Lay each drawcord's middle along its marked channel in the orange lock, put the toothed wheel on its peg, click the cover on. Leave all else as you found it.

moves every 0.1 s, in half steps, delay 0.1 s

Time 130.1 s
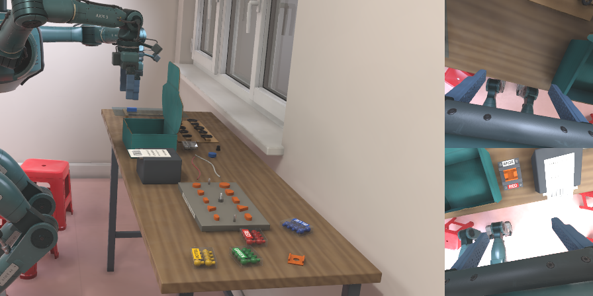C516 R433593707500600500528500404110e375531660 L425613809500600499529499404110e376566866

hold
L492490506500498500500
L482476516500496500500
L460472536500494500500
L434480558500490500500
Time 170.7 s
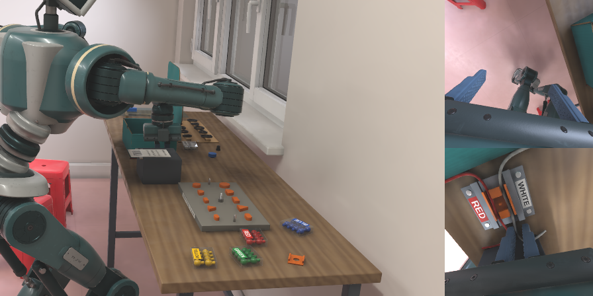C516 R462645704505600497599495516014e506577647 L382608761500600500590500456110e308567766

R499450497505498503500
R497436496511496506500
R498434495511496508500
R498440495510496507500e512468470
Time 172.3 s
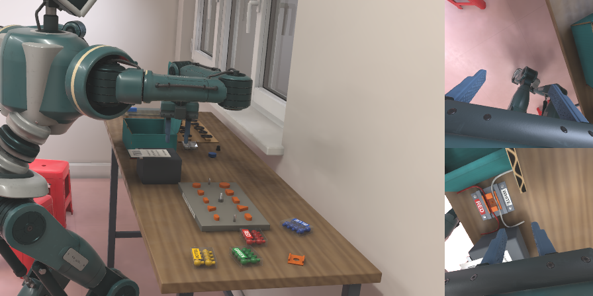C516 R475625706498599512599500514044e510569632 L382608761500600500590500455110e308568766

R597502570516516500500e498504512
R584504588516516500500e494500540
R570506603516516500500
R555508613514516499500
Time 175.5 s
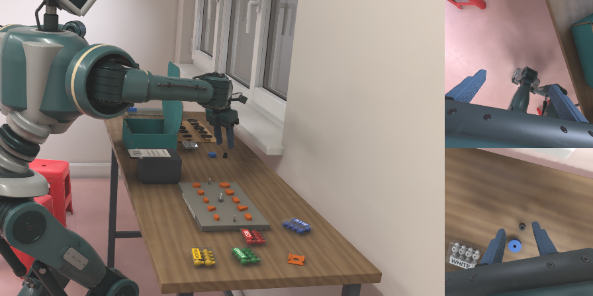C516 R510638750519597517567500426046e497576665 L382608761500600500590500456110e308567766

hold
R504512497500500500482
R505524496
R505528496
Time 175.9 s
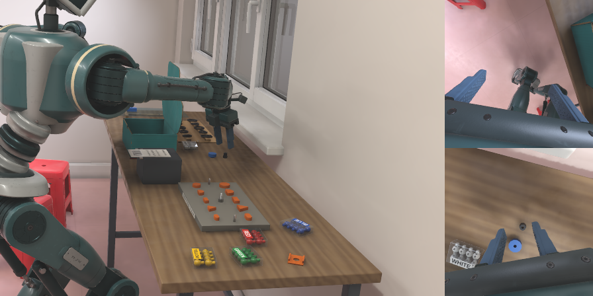C516 R510638750519597518567500426045e497577665 L382608761500600500590500455110e308567766

R504522497
R503518499
R502516501
hold
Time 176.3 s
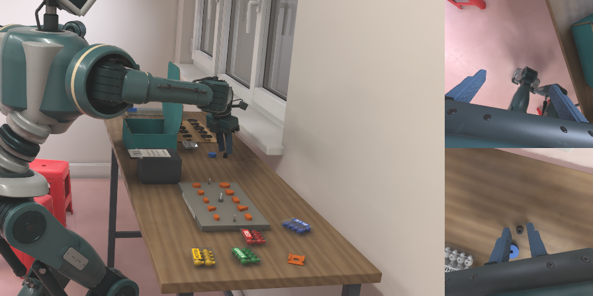C516 R511643749519597518567500426028e497579665 L382608761500600500590500455110e308567766

hold
hold
R498500499500500500472
hold
hold
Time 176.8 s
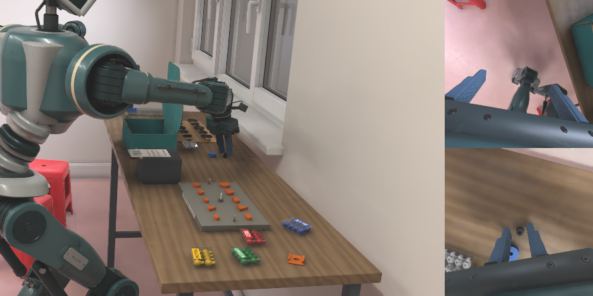C516 R511644749519597518567500426027e497580665 L382608761500600500590500455110e308567766

hold
hold
hold
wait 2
R505480491
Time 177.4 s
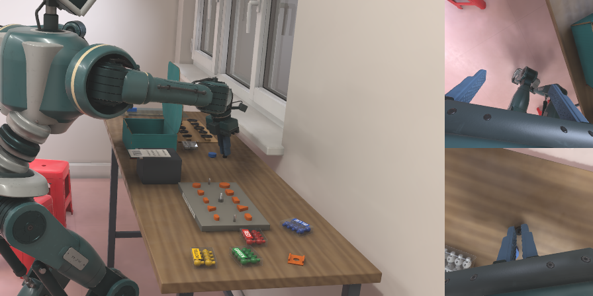C516 R511644749519597518567500426011e497580665 L382608761500600500590500455110e308567766

R508462477500498500500e520476475
R511456442500496500500e540468438
R511466406500492500500
R511472381499490502500
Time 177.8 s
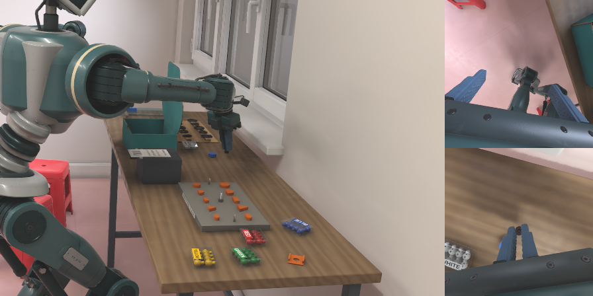C516 R512638744519596518568500427011e501576659 L382608761500600500590500455110e308567766

R503472375499490502500
R476472380497488501500
R445472391497488501500e516482398
R410474418497488501500e507484431
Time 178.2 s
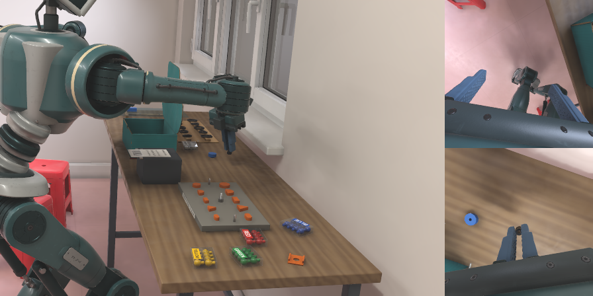C516 R512632719518596520574500432011e510573633 L382608761500600500590500455110e308567766

R387480444499490502500e503490465
R375488467497490501500e501496503
R370496485498492499500e499500536
R371512513e493504576
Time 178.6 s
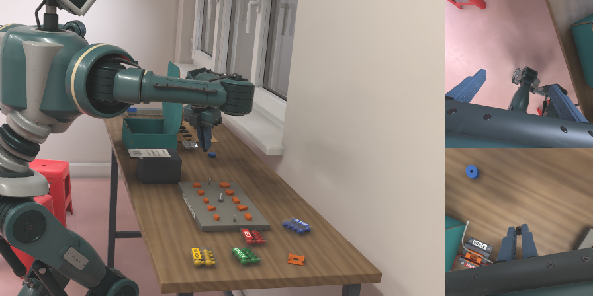C516 R494628707516596521578500437011e511570624 L382608761500600500590500456110e308567766

R379528535500496500500
R396534546
R412532546
R435526536
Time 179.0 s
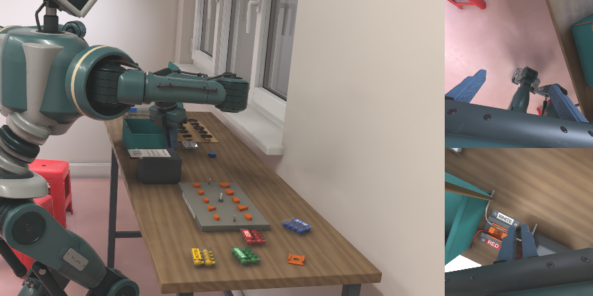C516 R466631711516596521580500441011e508573643 L382608761500600500590500456110e308568766

R460518524500500500500
R483508511
R494502503
hold
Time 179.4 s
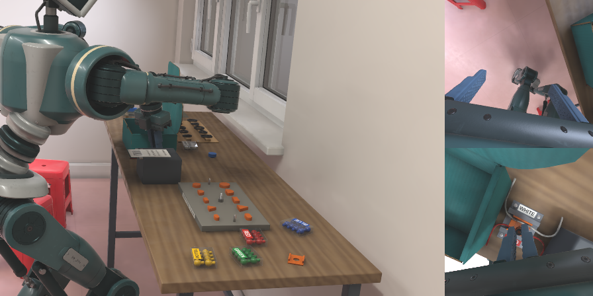C516 R456635717516597521580500440011e503576654 L382608761500600500590500455110e308568766

hold
R500510500
R500522500
R500524500
R502520501
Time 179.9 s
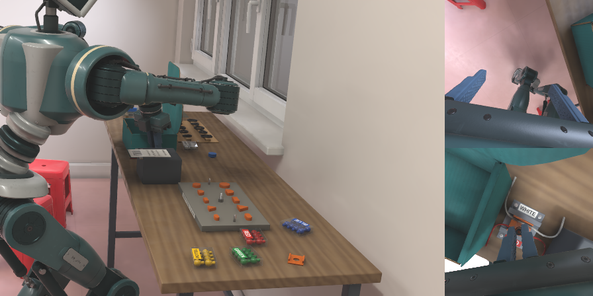C516 R456638717515597521580500440011e503578654 L382608761500600500590500455110e308568766

R502518501
R500516500
R500510500
hold
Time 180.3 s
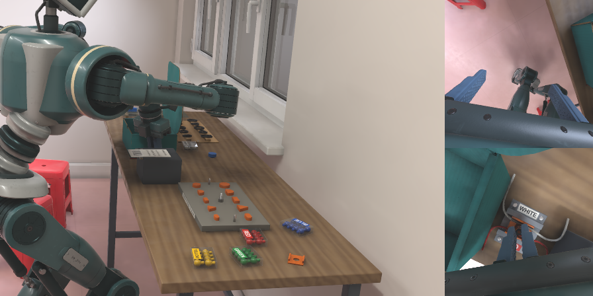C516 R456641717515597521580500440011e503580654 L382608761500600500590500456110e308568766

hold
R500502500500500500513
hold
R500500500
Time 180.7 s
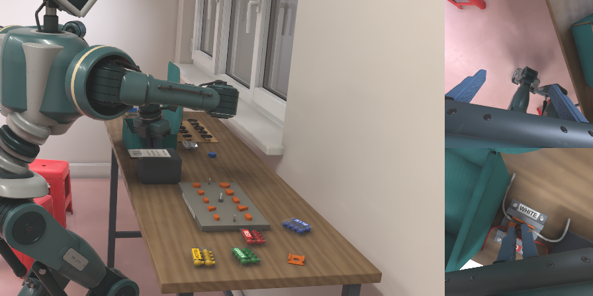C516 R456642717515597521580500441015e503580654 L382608761500600500590500456110e308568766

hold
R500486500
R500466500
R502438496499498502500e504460497
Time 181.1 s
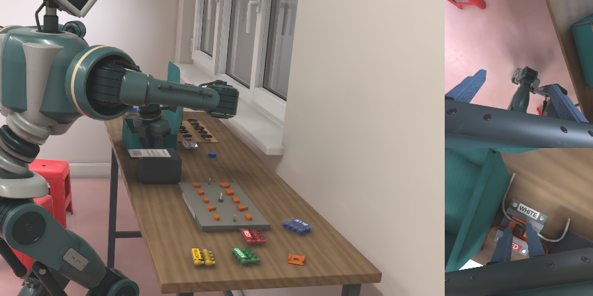C516 R456641717515597521580500441024e503580654 L382608761500600500590500456110e308568766

R504410488496496503500
R514406465495492504500
R533430429494492503500
R549460399494492503500
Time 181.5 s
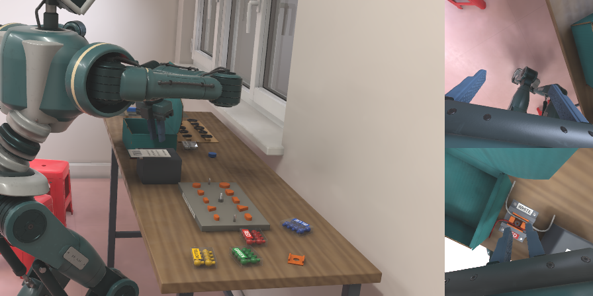C516 R458625713513597520582501443024e505570650 L382608761500600500590500455110e308567766

R557484385495492504500
R558498383495492504500
R559504382494494503500
R559504382495494502500
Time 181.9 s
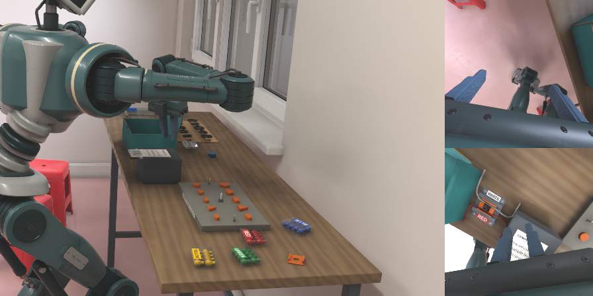C516 R469619691510598518585501448024e511568623 L382608761500600500590500455110e308567766

R560504383496494503500
R562506384495492504540
R564508385494492503540
R565510387495494502540
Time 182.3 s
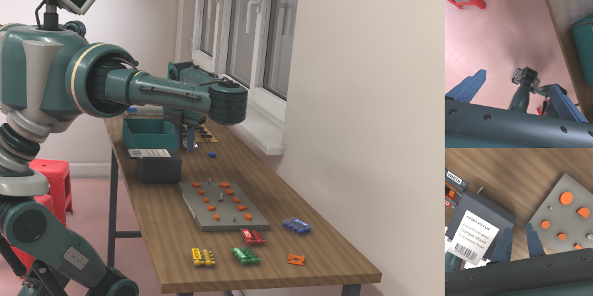C516 R482620667507599515588501452028e503569587 L382608761500600500590500455110e308567766

R568512389496494503533e404494383
R570514390496494503500e403498401
R571514388495492502500e412502423
R570514390496492500500
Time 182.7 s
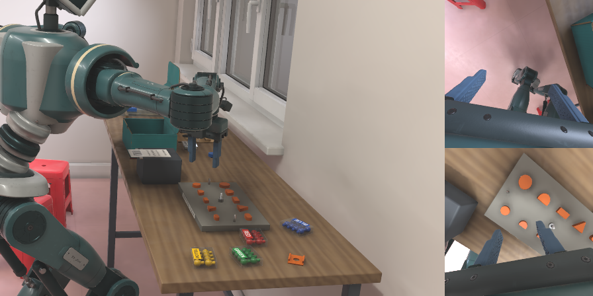C516 R495622646505599512590501456059e483568562 L382608761500600500590500455110e308567766

R572514391496492500500
R572514391495494502500
R572514391495494502500e461500479
R573514389496492500500e473504488
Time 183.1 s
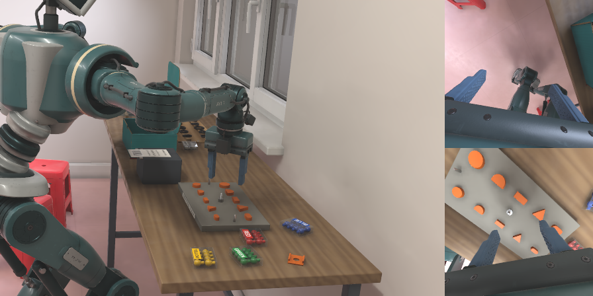C516 R510625623504600509592500461070e469566552 L382608761500600500590500455110e308567766

R573516389496492500500e485498494
R570518390495492502500e496498498
R572518391495492502500e508504502
R572520391496492500500
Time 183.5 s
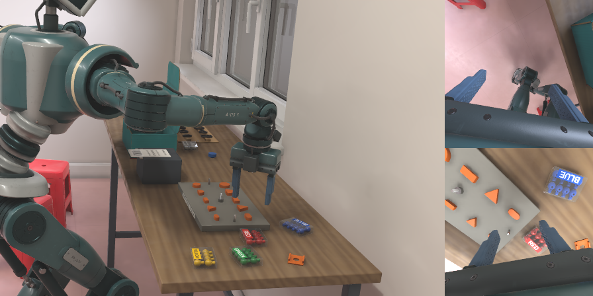C516 R527629597501600506594501466070e465567550 L382608761500600500590500455110e308567766

R571526393494494499500
R568528398494494499500
R562526409496494500500
R549522426496494500500
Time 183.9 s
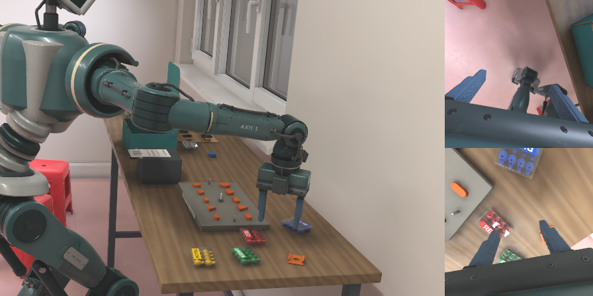C516 R541633574500600503595501470070e469567553 L382608761500600500590500455110e308567766

R535516451
R523510474496498498500
hold
hold
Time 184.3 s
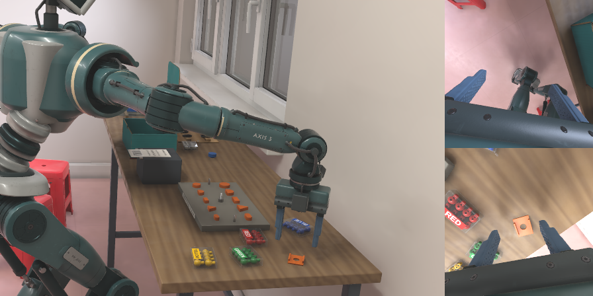C516 R549637562500600501596501473070e475567556 L382608761500600500590500456110e308567766

hold
hold
hold
R502500501
hold
